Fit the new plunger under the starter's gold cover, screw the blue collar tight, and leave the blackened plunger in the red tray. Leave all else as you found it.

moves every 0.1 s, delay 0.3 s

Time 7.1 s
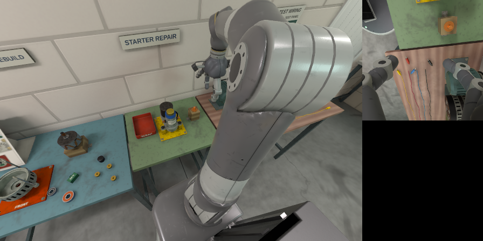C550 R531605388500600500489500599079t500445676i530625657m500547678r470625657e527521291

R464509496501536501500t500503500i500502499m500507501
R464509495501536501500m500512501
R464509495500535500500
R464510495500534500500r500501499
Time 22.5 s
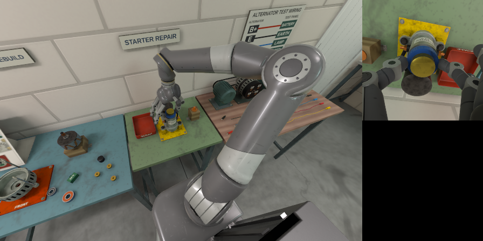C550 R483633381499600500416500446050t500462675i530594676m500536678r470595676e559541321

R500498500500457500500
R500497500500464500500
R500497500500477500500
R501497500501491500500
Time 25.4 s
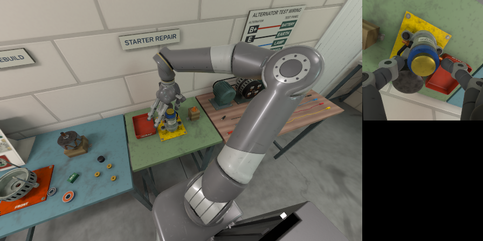C550 R483632381500600500422500438065t500455675i530622660m500544678r470619662e559541321

R500500500500551500500e486488488
R500500500500553501500i500503497
R500500500500554501500i500503497
R500500500500553500500i500503497r500504496e480488486
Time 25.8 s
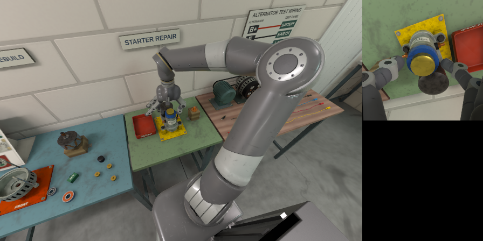C550 R483632381501600500401501512065t500455675i530620661m500544678r470622659e552535316

R500500500500554500500i500507494
R500500500500555500500e479490487
R500500500500555500500i500507493
R500500500500553500500i500503497
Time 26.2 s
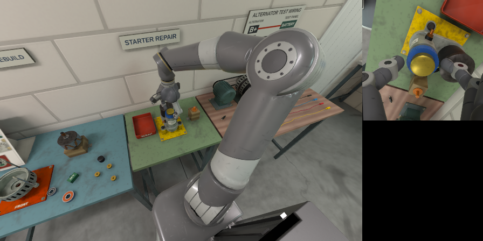C550 R483632381500600500441500581065t500455675i530618663m500544678r470622659e544530310

R500500500501552500500i500502498e484494490
R500500500501551500500i500503498
R500500500500551500500i500504496
R499500500500551500500i500502498
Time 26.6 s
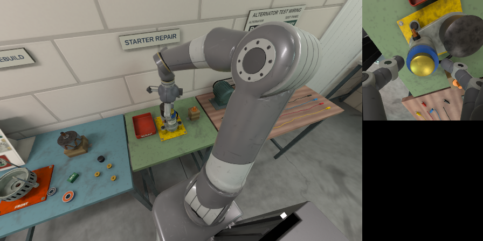C550 R483633381500600500521500598065t500455675i530622659m500544678r470622659e534526305

R500500500500551500500e491498495
R501500499500550500500
R501500500500550500500
R499500500501549500500
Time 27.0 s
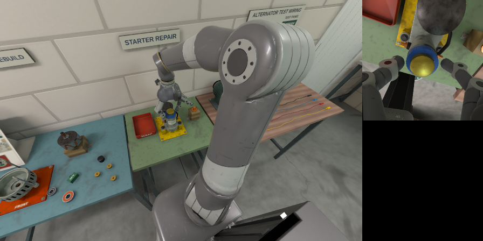C550 R483633381500600500585500553065t500455675i530625657m500544678r470622659e528524302

R499500500501549500500e496499498
R500500500500549500500
R501501501500548500500
R500500500500543500500
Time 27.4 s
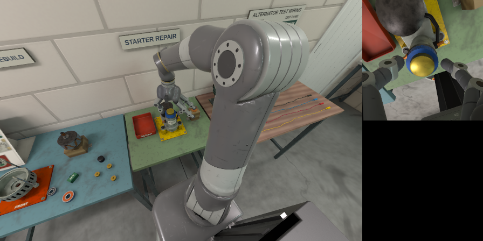C550 R483633381500600500599500488065t500455675i530625656m500544678r470622659e524523300

R500500499500536500500
R500500500500522500500
R500500500500508500500
R500500500
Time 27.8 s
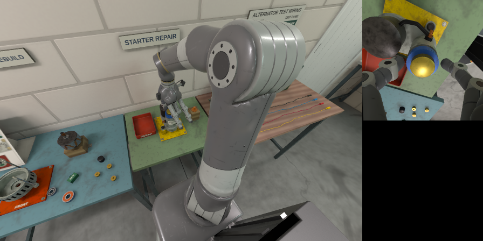C550 R483633381500600500559500419065t500455675i530625657m500544678r470622659e522523299

hold
Rt500502500m500497500r500503498
Rt500511500m500489500
Rt500506500i500498502m500491499r500501499
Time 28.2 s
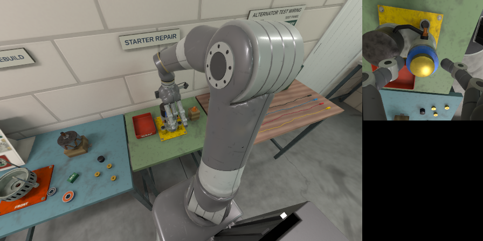C550 R483633381500600500542500409065t500455675i530625657m500544678r470622659e522523299

Rt500501500i500499500m500498500r500501499
Rt500508499i500498502m500487497r500499501
Rt500520495i500494505m500469491r500494505
R500500500500499500500t500531491i500493506m500455482r500493506
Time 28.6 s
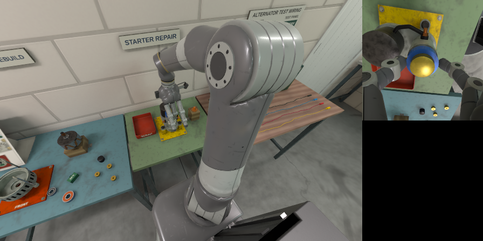C550 R483633381500600500542500409054t500460676i530625657m500538678r470624657e522523299

R500500500500489500500t500531490i500492506m500455481r500492506
R500500500500476500500t500531490i500492506m500454481r500492506
R500499500500464500500t500530490i500492506m500455482r500492506e506501503
R500499500500455500500t500529491i500492505m500456483r500492505
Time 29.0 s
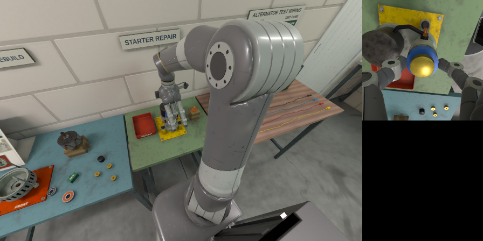C550 R483633381500600500543500410051t500461676i530619662m500536678r470620661e522523299

R500500500500452500500i500492505m500457483r500492505
R500500499500451500500t500528491i500492505m500458483r500492505
R500499499500451500500i500492505m500458484r500492505
R500500499500451499500m500459484r500493504e509502505
